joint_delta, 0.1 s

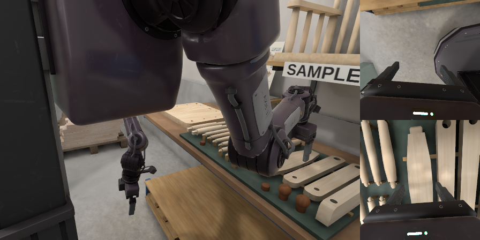R joints 31 -2 -11 70 -4 -90 25, 636 -144 835, 19 -3 -98, -17 -99 0, 82. L joints 44 43 -124 93 -34 -44 119, 188 270 574, -1 23 -97, -29 -93 -21, 110. Torso joints 741. Base. Camera -93 -385 1162, 60 73 -32, 78 -63 3

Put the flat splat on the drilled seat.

R501501499483501516500500 B500500500
